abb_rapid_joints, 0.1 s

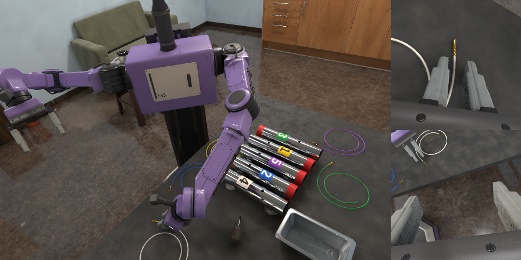R joints 100 111 109 123 93 86 -44, 409 -393 309, 58 40 -70, 57 -82 0, 94. L joints 87 0 66 43 124 77 -111, 563 -86 18, -26 -56 -78, -91 42 0, 22. Torso joints 694. Base. Camera 970 81 737, -76 -3 -65, 8 99 -13
T_ROB_R: MoveAbsJ [99.8,110.8,109.2,123.4,92.9,86.2,-44.0], vmax, fine, tool0;
T_ROB_R: g_MoveTo 94.0;
T_ROB_L: MoveAbsJ [86.6,0.2,66.3,43.2,124.4,77.3,-111.3], vmax, fine, tool0;
T_ROB_L: g_MoveTo 21.8;
Set_torso [694.3];
Set_base [0.0,0.0,0.0];

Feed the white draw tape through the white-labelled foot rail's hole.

T_ROB_R: MoveAbsJ [99.7,110.6,109.2,123.2,92.9,86.2,-44.0], vmax, fine, tool0;
T_ROB_L: MoveAbsJ [86.3,-0.2,66.1,42.7,124.3,77.3,-111.4], vmax, fine, tool0;
T_ROB_L: g_MoveTo 21.9;
Set_base [0.1,0.0,0.0];
